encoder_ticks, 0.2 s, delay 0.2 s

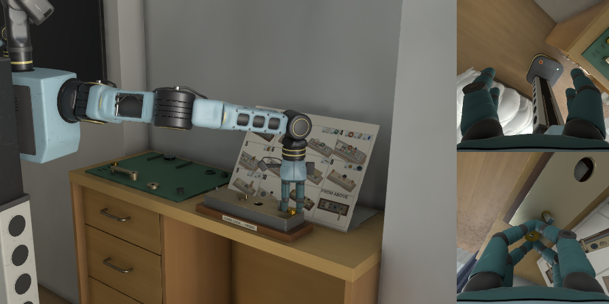R joints 71 105 -86 64 -79 79 114, 232 -732 73, 0 0 -100, 92 40 0, 0, tips 20 -1 128, 19 5 131, -19 4 130, -19 -5 130. L joints 132 86 -99 134 -64 111 -15, 299 300 257, 0 0 -100, 39 -92 0, 112, tips 19 66 131, 19 -66 131, -19 -66 131, -19 66 131. Torso joints 653. Base. Camera -1068 -1218 613, 85 44 -27, 46 -89 0
2853,3248,1069,2776,1149,2945,3347,0,20,-1,128,19,5,131,-19,4,130,-19,-5,130,3551,3029,920,3575,1318,3310,1882,112,19,66,131,19,-66,131,-19,-66,131,-19,66,131,653,0,0,2048

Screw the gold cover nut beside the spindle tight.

2842,3255,1084,2784,1150,2951,3950,0,19,-12,131,19,10,130,-19,11,130,-19,-11,130,3551,3030,920,3575,1318,3310,1881,112,19,66,131,19,-66,131,-19,-66,131,-19,66,131,653,0,0,2048
